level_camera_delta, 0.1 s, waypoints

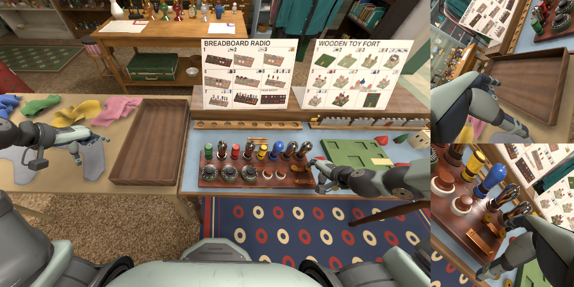R 361 555 257, 0 100 0, 1 0 100, 81, tips 13 -11 103, 20 89 104, 5 89 105, -8 34 56. L -374 421 283, 0 100 0, -52 0 -86, 61, tips 12 11 103, 13 -89 104, 5 -36 62, -9 -34 55. Base. Camera 1397, 0 80 59, 100 -1 0

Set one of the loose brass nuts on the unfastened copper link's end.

R530500500500500501485t500513501i500488501m500491500r500500500 L500500500500501500501t500500500i500499500m500500500r500500500 B501500500
